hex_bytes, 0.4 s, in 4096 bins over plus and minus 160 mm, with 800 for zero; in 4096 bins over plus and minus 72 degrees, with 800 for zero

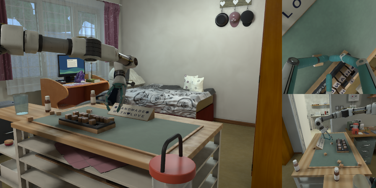R -137 319 1307, -5 87 -50, -29 -49 -82, 26, tips 0 -7 200, 5 4 200, -39 22 200. Base. Camera 398, 0 17 99, 100 0 0

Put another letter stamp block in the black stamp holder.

7FF74882B79D88487FDAB800800800800800800800800800800800800
